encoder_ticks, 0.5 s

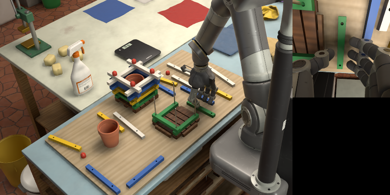R joints 28 23 7 128 -14 34 64, 442 -151 72, 0 0 -100, 2 -100 0, 28, tips 0 -27 176, 30 25 178, 0 25 178, -30 25 178. Torso joints 746. Base. Camera -416 905 1244, 58 -50 -64, -70 -71 -9
2369,2309,2131,3506,1883,2436,2775,28,0,-27,176,30,25,178,0,25,178,-30,25,178,746,0,0,2048

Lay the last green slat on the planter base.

2356,2361,2118,3504,1888,2378,2801,28,0,-27,176,30,25,178,0,25,178,-30,25,178,746,0,0,2048
